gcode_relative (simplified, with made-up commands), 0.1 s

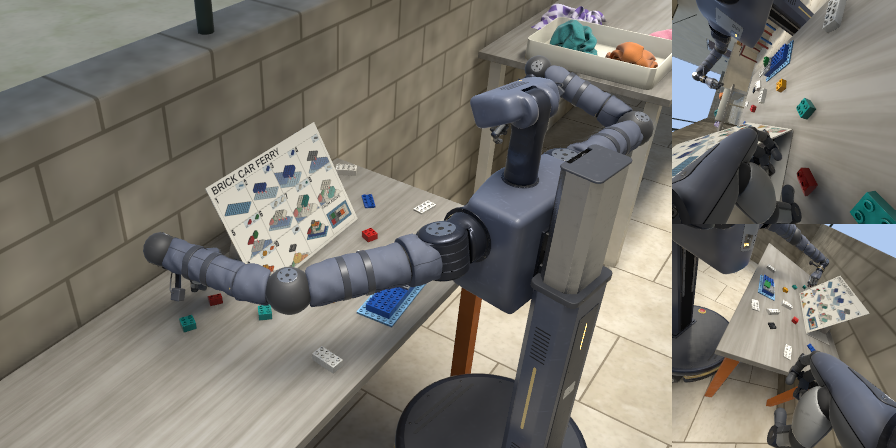R 359 -420 164, 0 0 -100, 18 98 0, 21, tips 17 22 106, 17 72 108, 7 44 74, -10 40 66, -21 39 60. L 513 506 60, 35 -21 -91, 46 89 -2, 22, tips 17 -21 106, 17 -73 108, 6 -43 74, -10 -40 66, -21 -39 59. Base. Camera -654 1222 1177, 59 -57 -57, -69 -72 0

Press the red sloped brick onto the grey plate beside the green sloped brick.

T2 G91 G1 X3.7 Y-1.9 Z-8.1 A0.1 B0.2 C1.2 S21.9
